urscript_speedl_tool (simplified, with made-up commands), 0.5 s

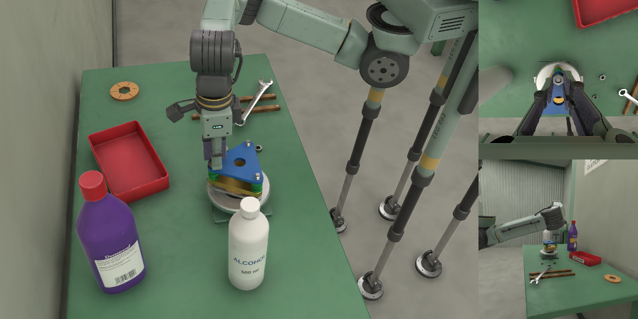R -33 672 633, 0 100 0, -17 0 99, 17. Base. Camera 816, 1 73 68, 100 -2 0

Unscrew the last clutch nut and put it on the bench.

speedl(in_tool([0.004, 0.009, -0.003, 0.00, -0.01, -1.92]), a=5)
rq_move(229)
set_base([0.000, 0.000, 0.000])
